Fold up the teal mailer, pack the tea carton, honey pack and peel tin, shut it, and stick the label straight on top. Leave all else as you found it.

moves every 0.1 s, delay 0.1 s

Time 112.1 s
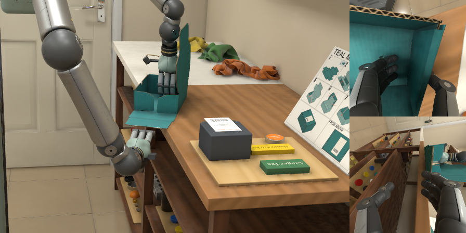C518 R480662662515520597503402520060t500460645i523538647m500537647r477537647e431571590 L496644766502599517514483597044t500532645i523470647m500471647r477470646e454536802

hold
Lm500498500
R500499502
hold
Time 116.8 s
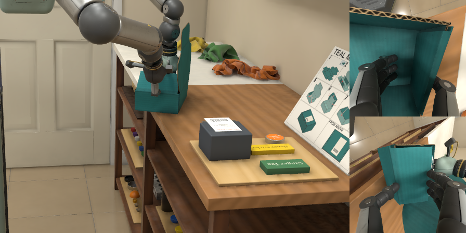C518 R488624715511567574510425566059t500473642i523550647m500550646r477552646e455555594 L496643766503598517514482597047t500534645i523469647m500469647r477469647e454536802

R503524502483501502500t500504501i500493500m500493500r500493500
R503525502482502503500t500513499i500488500m500487500r500487500
R503518503482502503500t500524494i500478500m500477500r500479501 Li500499500m500499500
R500510505482501502500t500518495i500486500m500486500r500488500 Lt500493498
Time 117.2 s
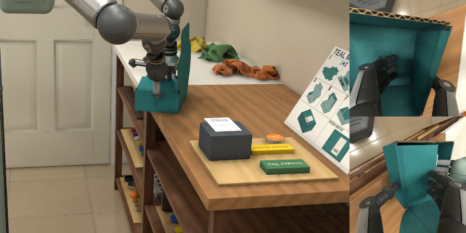C518 R490631717508583556512444582057t500474643i523549647m500548646r477549646e465557606 L496644766502599517515483597046t500533645i523469647m500469647r477469647e454536802

R499508507482500502500t500514497i500489499m500489499r500491499 Li500500501m500499500r500499500
R499509508483500502500t500507500i500495500m500495500r500496500 Lt500492498m500499500r500499500
R499509507486500502500t500502502i500498500m500498500r500499500 Lt500491498
R499509506489500501500r500501500 Lt500490498
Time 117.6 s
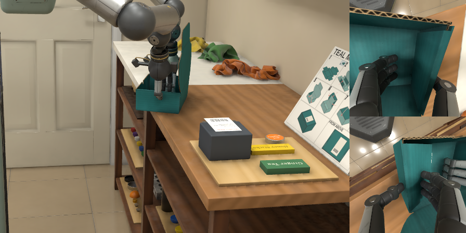C518 R490634717505595532514468593033t500485640i523536646m500536646r477537646e475556622 L496644766502598517514482597048t500535645i523470647m500470646r477470647e454536802

R498509504491500501500i500501500e511495529 Lt500489498
R498507503491501501500t500505499m500501500e511491527 Lt500488498m500500501
R499506501493501501500t500510497i500496500m500496500r500496500e508492522 Lr500500501
R499506500494500501500t500512497r500495500e506493516 Lt500487498i500498500
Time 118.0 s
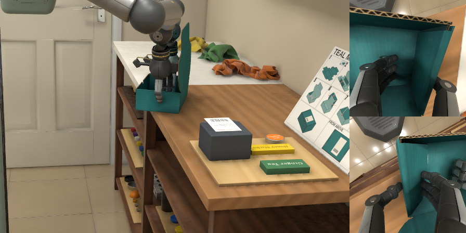C518 R490636718503598518515482597037t500481643i523537646m500536646r477538646e480553634 L496644767502599517514483597048t500535645i523470647m500469647r477469646e454536803

R499506499495500501500t500512497i500495500m500495500e505494515 Lt500487497
R499506499496500501500t500511496i500495499m500495499r500495499e504495514 Lm500501500r500501500
R499506500496501501500t500510496i500495499m500494499e504495512 Lt500486497
R499505500497501501500t500512496i500493499m500492499r500494499e504494511
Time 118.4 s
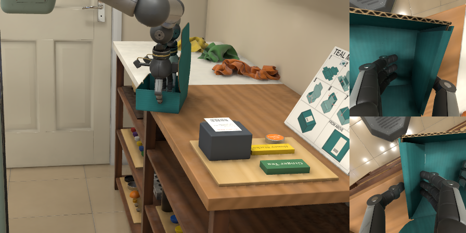C518 R490638717502599511515489598030t500486642i523534646m500534646r477534646e483550639 L496643767502599517514483598048t500534645i523470647m500469647r477469647e454536803

R499505500498500501500i500493499r500494499e503494509 Lt500485497i500499500
R499504500498500500500t500512496i500493499m500493499r500494499e502495508
Rt500512496i500494499m500493499r500494499e502496507
R499503501t500512496i500494499m500493499r500494500 Lt500485496m500502500
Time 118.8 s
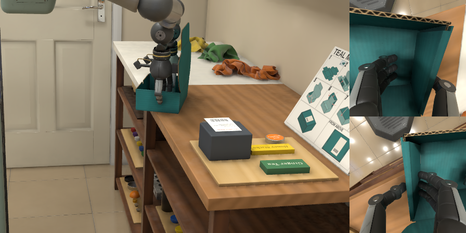C518 R490638716501600506515494599020t500491640i523529646m500529646r477530645e485546642 L496643767502599517514483597047t500534645i523469647m500469647r477470647e454536803

Rt500513495i500493499m500492499r500494499 Lt500484496
R499502503t500513495i500493499m500492499r500494499 Li500501500
Rt500514494r500494499 Lt500484496r500501500
Rt500515494i500493499m500492498 Li500501500
R499503503t500516493m500491498r500493499 Lt500483496m500499500
Rt500516492i500492498
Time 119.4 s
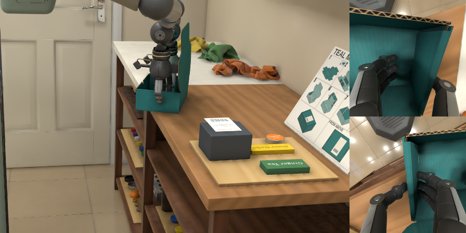C518 R490638716501600506515494599016t500493641i523527646m500527646r477527646e485546642 L496644767502598517514483597045t500533645i523469646m500471647r477470647e454536803

Rt500517492 Li500501500r500502500
Rt500517491i500491498m500490497r500492498 Lt500483495
R499503503 Li500502500
R499503502505500500500 Lt500483495
R498503500511500500500
R498502498515500499500
R498501497515500499500 Lr500500499
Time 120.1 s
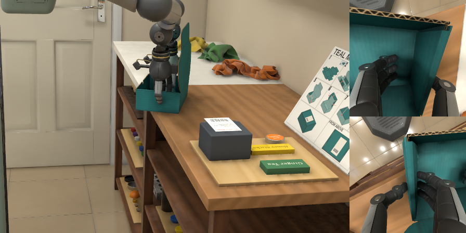C518 R490639715502599513515487598016t500494640i523527646m500527646r477527646e483547635 L496644767502599517514483597045t500532645i523470646m500470646r477471647e454536803

R498500497515501499500 Li500499500
R498500498516500499500 Lt500484496r500499500
R498499498516500499500
R499498498515500499500
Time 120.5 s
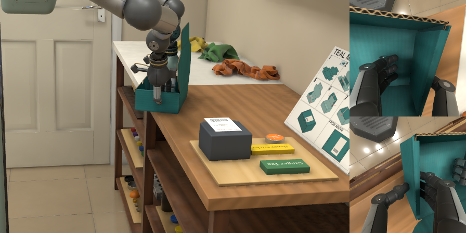C518 R489639714505594534514466593013t500496639i523526646m500527646r477527646e476550618 L496644767502599517514483597043t500530644i523471646m500470646r477471646e454536803

R500498500510500499500
Rt500512494i500490497m500489497r500491498 Lt500488497
Lt500489497
Lt500490497
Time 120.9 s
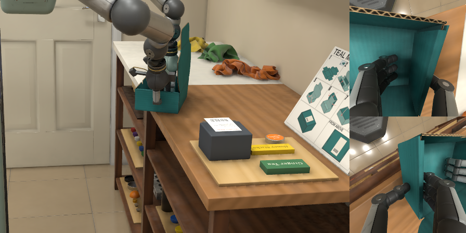C518 R489639712506589546514454588012t500497639i523526646m500527646r477527646e471551609 L496644766502599517514483597041t500528644i523470646m500469646r477470646e454536803

Li500500501
Lt500491498
Lt500492498m500501501
hold
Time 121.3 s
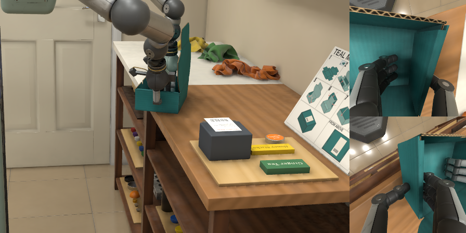C518 R489639713506589546514454588011t500497639i523525646m500525646r477526646e470551609 L496644766502599517514483598041t500528644i523470646m500470646r477470646e454536803

Lt500493498
hold
Lt500493498
R499499503500500500500t500507497i500496499m500495499r500496499 Lt500494498
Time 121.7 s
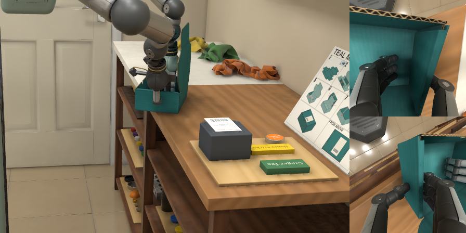C518 R489639713506589546514454587011t500497639i523525646m500525646r477526646e470551609 L496643766502599517514483598041t500529645i523471647m500470647r477470646e454536803

R499499503498500500500t500501500i500499500m500499500r500499500
R499500503492500501500t500499500i500501500m500501500r500501500 Lt500494498
R499501503485500502500 Li500498500
R499503503479500503500t500500499i500501500m500501500r500502500 Lt500495498m500499500
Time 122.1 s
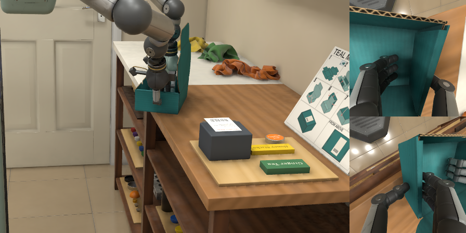C518 R489639713506591541514459590013t500495640i523526646m500526646r477526646e473551613 L496644766502599517514483597041t500530644i523471647m500471647r477470646e454536802

R499504503476501503500t500499500i500502500m500502500e525491564 Lt500495499
R499504502475501503500e523483568 Li500498500
R499504501477500502500e518477569 Lt500496499
R500503499480500502500t500492504i500499500m500499500r500499500e511479561 Li500497501m500499501
